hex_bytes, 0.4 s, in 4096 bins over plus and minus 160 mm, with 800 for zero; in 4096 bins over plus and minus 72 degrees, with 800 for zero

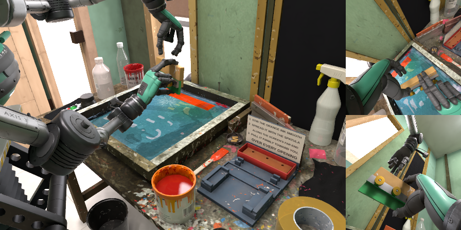R -26 350 834, 81 15 56, 13 -99 8, 84, tips 15 -1 125, 24 98 126, 7 98 125, -10 43 56, -22 42 51. L -35 277 890, -23 96 -15, -79 -28 -54, 41, tips 15 -19 124, 23 -75 125, 6 -75 125, -10 -40 66, -21 -39 60. Base. Camera 597, -3 51 86, 100 7 0

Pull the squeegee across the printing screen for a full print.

8008008008008008004798008008008008008008008008008008008008008008008727F19A17FF7F2815A5C7F97EB80380081D8088008118057FD80080D801800810800800800
